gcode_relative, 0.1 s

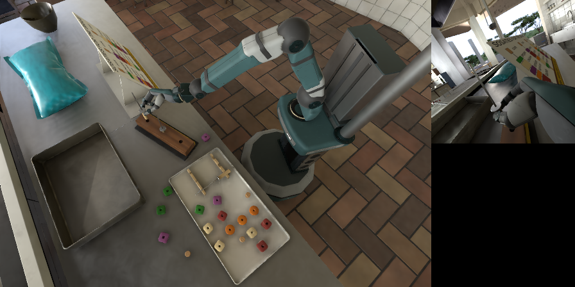R 752 -64 117, 80 48 -37, 51 -86 -1, 1, tips 15 36 124, 16 59 125, 7 45 62. Camera 583 477 810, -9 -43 -90, -97 23 -1

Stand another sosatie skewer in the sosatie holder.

G91 G1 X0.1 Y-0.3 Z-3.3 A0.0 B0.0 C0.0 S0.0
